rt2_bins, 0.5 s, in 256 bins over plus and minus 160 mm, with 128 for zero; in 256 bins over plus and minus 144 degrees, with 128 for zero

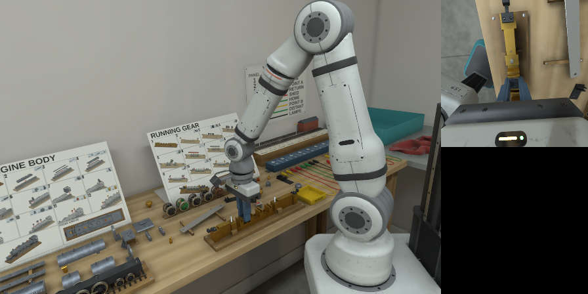R 337 -171 909, 0 0 -100, 63 -78 -1, 17. Base. Camera 289 590 1403, 13 -94 -33, -99 -11 -9

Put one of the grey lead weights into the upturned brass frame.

0 128 128 123 128 128 128 193 128 128 128
